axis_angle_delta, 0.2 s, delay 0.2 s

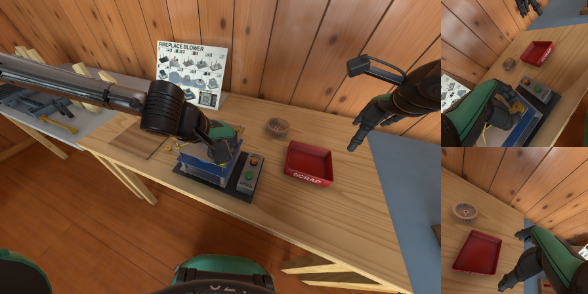R 441 -322 220, 0 0 -100, 82 -57 0, 96, tips 15 -12 123, 21 106 124, 4 106 125, -13 107 122, -28 104 102. L 383 22 169, 1 0 -100, -75 66 0, 18, tips 15 -31 124, 24 -64 125, 6 -62 125, -10 -42 56, -22 -41 51. Base. Head 4 41. Camera 141 6 486, 66 5 -75, 7 -100 -1

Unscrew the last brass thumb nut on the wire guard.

right position: 0.0 0.0 0.0
left position: 0.0 -0.2 0.1; rotation: -0.01 0.00 1.00 46.5; gripper: 0.3; thumb: 0.3 -1.6 -0.4; index: -0.2 0.9 -0.3; middle: 0.1 0.6 -0.3; ring: -0.1 -0.1 -0.1; little: 0.0 -0.1 0.0
base: 0.0 0.0 0.0
